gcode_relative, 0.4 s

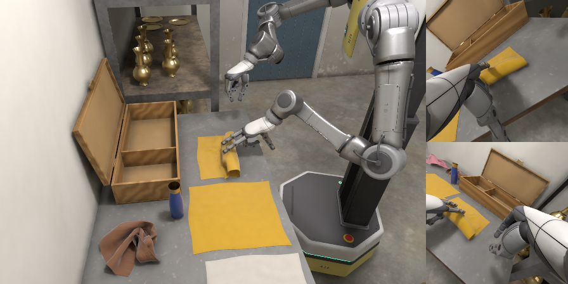R 514 134 133, -2 19 -98, 85 53 9, 7, tips 16 34 134, 16 68 135, 7 47 80, -11 44 71. L 425 299 18, 2 0 -100, -94 -34 -2, 104, tips 6 30 124, 29 -155 104, 6 -33 90, -19 -157 104. Base. Camera 365 1200 742, 18 -77 -61, -98 -22 0

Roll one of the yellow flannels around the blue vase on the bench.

T2 G91 G1 X-13.2 Y-4.8 Z0.8
T2 M100 (middle) 0.0 -1.2 -3.7
